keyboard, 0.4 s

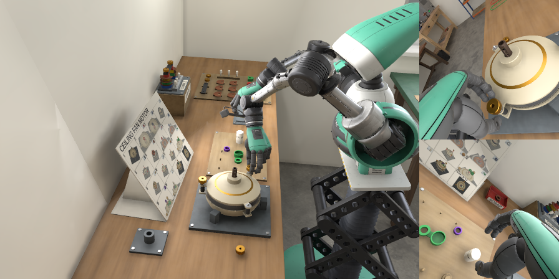R 168 775 1483, 0 100 -1, -100 0 10, 51, tips 15 14 124, 23 80 125, 6 80 125, -10 40 66, -22 39 60. L 171 822 1178, -1 100 -2, -23 2 97, 34, tips 15 -22 124, 24 -71 125, 6 -71 125, -10 -40 66, -22 -39 60. Base. Camera 926, 2 52 85, 100 -3 0

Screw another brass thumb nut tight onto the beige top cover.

R> x1 L> w1 q1 x1 thumb 0 -2 0 index 0 2 0 middle 0 2 0
